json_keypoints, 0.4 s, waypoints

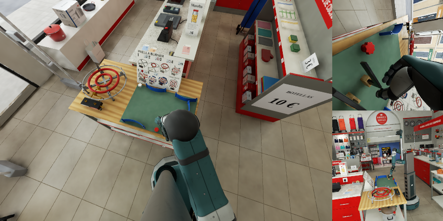R 1 530 81, 46 44 -77, -79 59 -14, 16, tips 15 11 124, 20 41 116, 5 43 114. Base. Head 77 66. Camera -47 232 921, 9 40 -91, 98 -22 0
{"arm": {"points": [-54.7, 477.3, 173.4, 15.3, 519.2, 83.5, -13.6, 540.6, 78.4], "thumb": [14.6, 10.8, 124.3], "index": [20.0, 41.2, 115.7], "middle": [5.0, 42.9, 114.1]}, "base": [0.0, 0.0, 0.000], "head": [1.349, 1.149]}

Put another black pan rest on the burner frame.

{"arm": {"points": [-50.2, 475.0, 151.6, 19.7, 517.0, 61.7, -9.0, 538.3, 56.6], "thumb": [14.6, 10.7, 124.3], "index": [20.0, 40.9, 115.4], "middle": [5.0, 43.2, 114.0]}}
